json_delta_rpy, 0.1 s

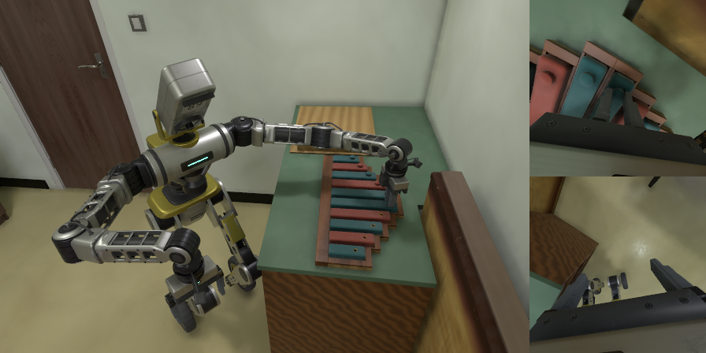R 503 -229 899, 0 0 -100, 0 -100 0, 110. L 532 492 836, 0 0 -100, 86 -51 0, 20. Base. Camera 1030 -365 1652, -66 45 -60, 61 79 -7

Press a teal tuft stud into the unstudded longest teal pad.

{"left": {"position": {"x": 0.4, "y": 0.1, "z": 0.0}, "grip": 0.34}}
